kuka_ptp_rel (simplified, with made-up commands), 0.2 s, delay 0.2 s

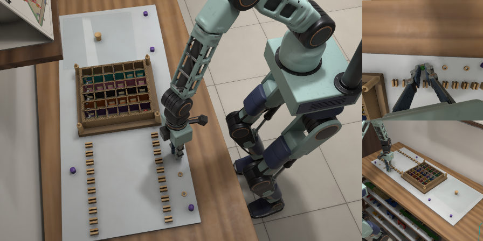R joints -12 44 7 111 -12 26 14, 467 142 36, 1 0 -100, -25 97 0, 15. Torso joints 383. Base. Camera 602 793 1231, -12 -54 -83, -97 22 0

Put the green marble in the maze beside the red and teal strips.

PTP_REL {A1 0.10, A2 -0.26, A3 0.09, A4 0.06, A5 0.06, A6 0.22, A7 -0.07}
GRIP(9.8)
